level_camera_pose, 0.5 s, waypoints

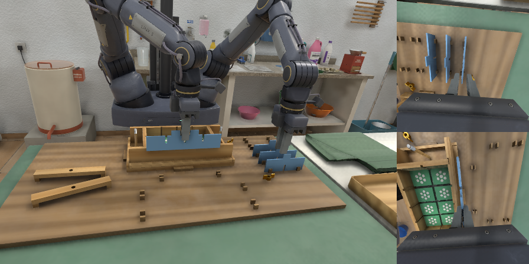R -15 318 632, 0 100 0, 21 0 -98, 3. L 280 350 655, 0 100 0, 21 0 -98, 17. Base. Camera 452, 3 43 90, 100 -7 0
R496580408500600500521500402003 L570587414500600500521500402017 B500500500

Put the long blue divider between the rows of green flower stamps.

R491577430500600500522500402000
